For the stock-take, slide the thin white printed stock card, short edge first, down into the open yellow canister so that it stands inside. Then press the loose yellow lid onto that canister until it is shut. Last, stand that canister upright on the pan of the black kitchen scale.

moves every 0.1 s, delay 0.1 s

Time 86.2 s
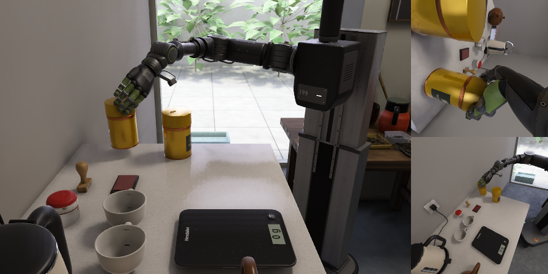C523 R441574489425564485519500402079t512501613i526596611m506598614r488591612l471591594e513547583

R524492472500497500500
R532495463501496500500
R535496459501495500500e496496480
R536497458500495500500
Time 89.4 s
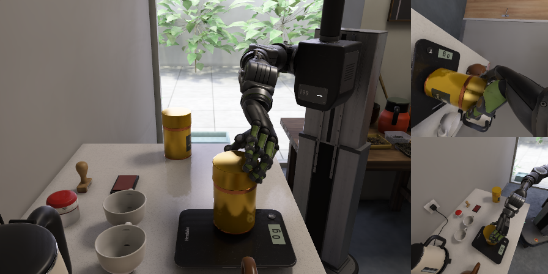C523 R516575393435564459554500416079t513501613i525596611m506598614r488590612l471591594e542547508

R500499502
hold
hold
hold
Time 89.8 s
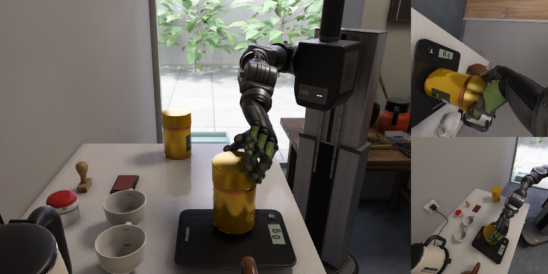C523 R515576393435564459554500416079t513501613i525596611m506598614r488590612l471591594e541547509

Rt502534498r501500500
hold
R501500501
R501503501
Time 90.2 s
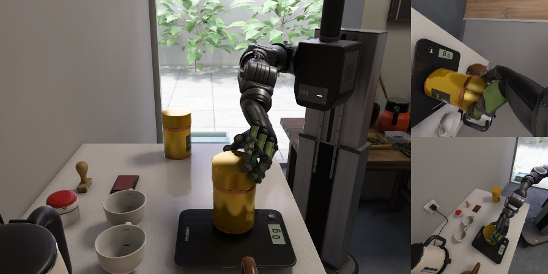C523 R515576393435564459554500416079t512502613i525596611m506598614r488590612l471591594e541547509

R501505501r501498500
R501505501
R501504501
R501505501r501501500
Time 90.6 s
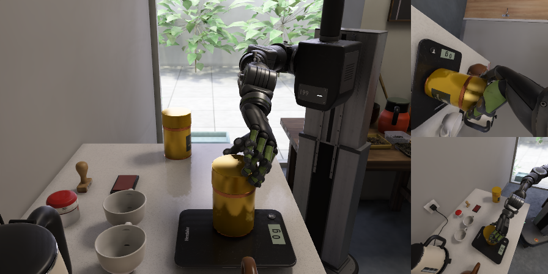C523 R515578393435564459554500416079t512502613i525596611m506598614r488590612l471591594e541547509

R501505501
R501499501
Rr501498500
hold
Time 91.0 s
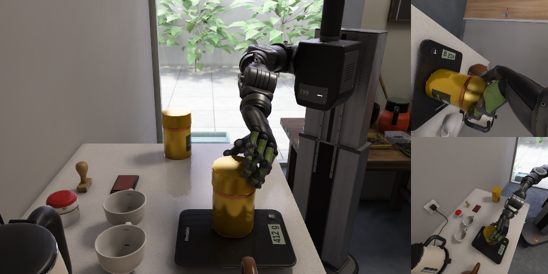C523 R515578393435564458554499416079t512502613i525596611m506599614r488591612l471591594e541548509

hold
Rr501501500
hold
hold
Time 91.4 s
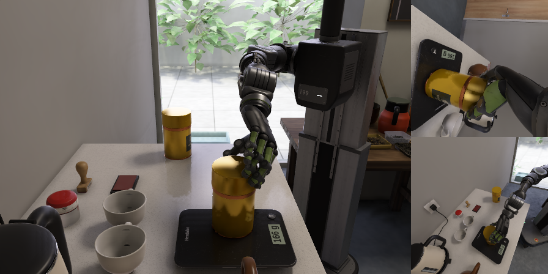C523 R515578393435564458554499416079t512502613i525596611m506599614r488591612l471591594e541548509

Rt502517501i499495501m500494500
Rt500499500i500501500m500499500r500499500l500501500
Rm500501500r500501500
Rt500499500i500502499m500502500r500502500l500502499
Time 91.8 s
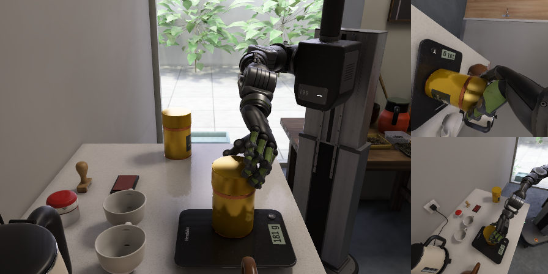C523 R515578393435564458554499416082t512499613i526597611m506599614r488590612l471591594e541548509

Rt500499500i500502499m500502500l500502499
Rt500498499i500503499m500503499r500503500l500502499
Rt501492496i499511494m500508496r500511497l499508495
Rt503489494i499514492m500509496r501517494l498512492
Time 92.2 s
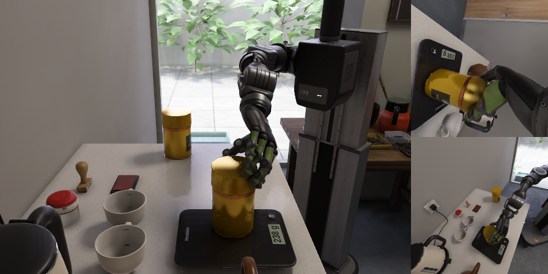C523 R515578393435564458554499416083t512497612i526598610m506602614r488593612l471593593e541548509

Rt504491496i500510495r501512495
Rt503498499r500509496
Ri500500499r500504498
Ri500499500
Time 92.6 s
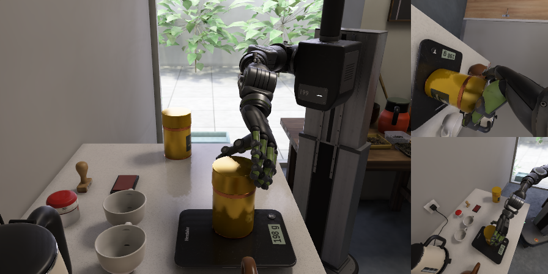C523 R515578393435564459554500416083t516489608i525610605m506610610r489609606l469605586e541548509

R501496501t500499499i500501498m501502498r500503498l500502498
R501492502i500502499
R501484503t500495499i500505497m500505497r500505496l499504497
R502476505
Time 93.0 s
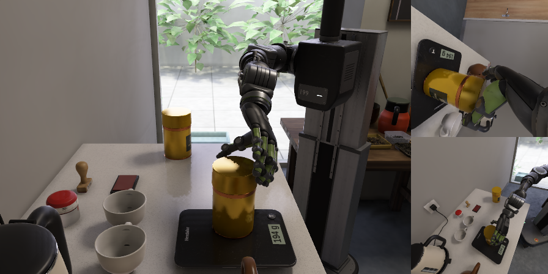C523 R515576394435564459554500416083t516488608i525611603m507612608r488612604l469606584e541547509

R504468510t500495499i500504497m500505497r500504497l499503497
R505465519
R506465528
R507469536m500500499e472473534
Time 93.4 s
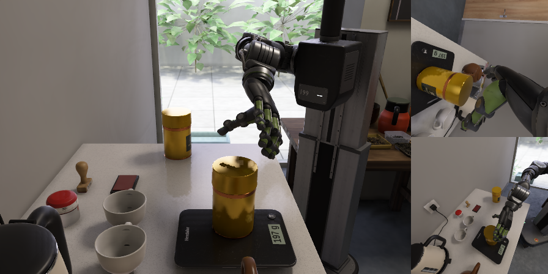C523 R517564399435564458554500416083t516484607i525615600m507617605r488616601l468608582e536539513

R509474538e475478534
R508481535
R507488526
R505494516
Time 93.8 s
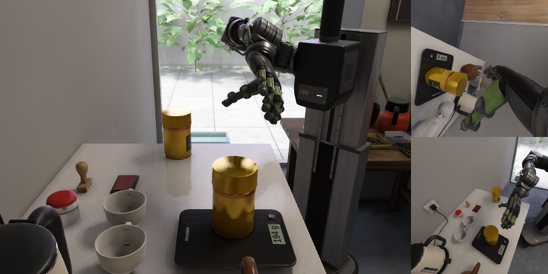C523 R520554413435563458554499416083t516484607i525615600m507617605r488617601l468608583e526529527

R503497507
hold
hold
hold
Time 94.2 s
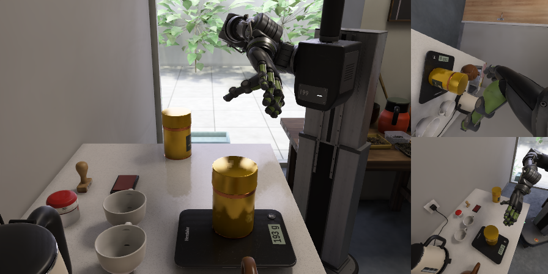C523 R520553416435564458554499416083t516484607i525615600m507617605r488617601l468609582e525527531

hold
hold
R502499500
hold
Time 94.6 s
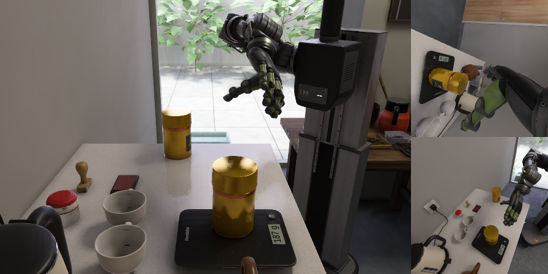C523 R520553416435564459554500416083t516484607i525615600m507617605r488617601l468609582e525527531

hold
hold
hold
hold
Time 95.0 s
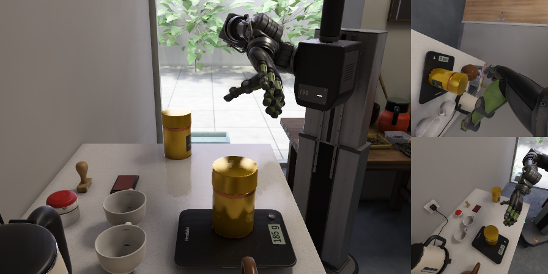C523 R521553416435564459554500416083t516484607i525615600m507617605r488617601l468609582e525527531

hold
hold
hold
hold
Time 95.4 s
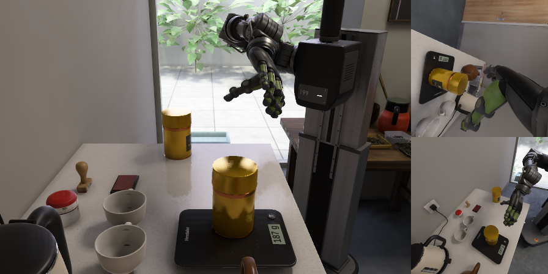C523 R521553416435564459554500416083t516484607i525615600m507617605r488617601l468609582e525527531

hold
hold
hold
hold
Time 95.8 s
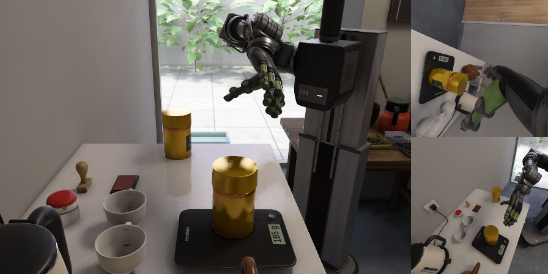C523 R521553416435564459554500416083t516484607i525615600m507617605r488617601l468609581e525527531

hold
hold
hold
hold
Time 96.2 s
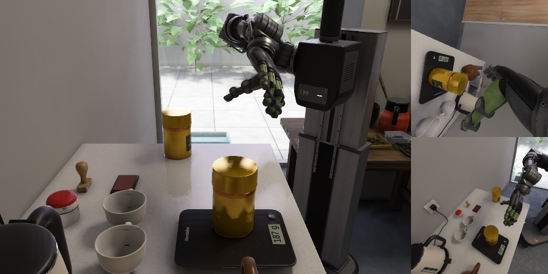C523 R521553416435564459554500416083t516484607i525615600m507617605r488617601l468609581e525527531

done
